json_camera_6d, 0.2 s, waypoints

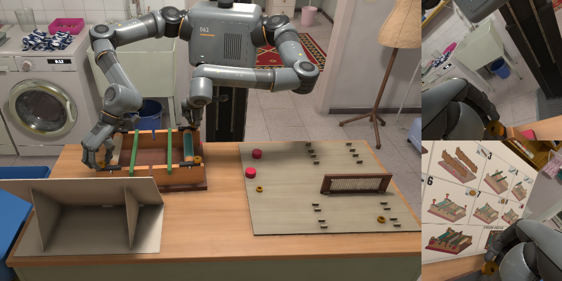R -350 73 1088, -3 82 57, -68 40 -61, 20, tips 17 28 123, 25 63 124, 6 66 124, -13 40 64. L -61 -68 1279, -3 78 63, 38 59 -71, 21, tips 17 -27 123, 25 -64 125, 6 -64 124, -13 -40 62. Base. Camera 839, 1 -80 -60
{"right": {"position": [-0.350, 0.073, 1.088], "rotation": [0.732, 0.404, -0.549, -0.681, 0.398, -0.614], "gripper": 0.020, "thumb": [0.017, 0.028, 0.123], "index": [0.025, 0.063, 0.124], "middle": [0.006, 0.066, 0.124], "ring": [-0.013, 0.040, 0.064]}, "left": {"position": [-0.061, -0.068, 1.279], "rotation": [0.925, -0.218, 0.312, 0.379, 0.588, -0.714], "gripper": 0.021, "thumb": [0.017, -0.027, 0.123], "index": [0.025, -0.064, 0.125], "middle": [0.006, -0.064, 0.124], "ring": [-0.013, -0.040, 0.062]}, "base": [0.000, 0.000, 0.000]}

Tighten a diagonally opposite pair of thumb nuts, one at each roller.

{"right": {"position": [-0.351, 0.074, 1.087], "rotation": [0.538, 0.505, -0.675, -0.842, 0.285, -0.458], "gripper": 0.005, "thumb": [0.018, 0.038, 0.120], "index": [0.025, 0.060, 0.123], "middle": [0.006, 0.059, 0.122], "ring": [-0.013, 0.040, 0.062]}, "left": {"position": [-0.062, -0.067, 1.278], "rotation": [0.998, -0.031, 0.048, 0.057, 0.628, -0.776], "gripper": 0.006, "thumb": [0.018, -0.037, 0.121], "index": [0.024, -0.058, 0.123], "middle": [0.006, -0.059, 0.122], "ring": [-0.013, -0.040, 0.060]}, "base": [0.000, 0.000, -0.001]}
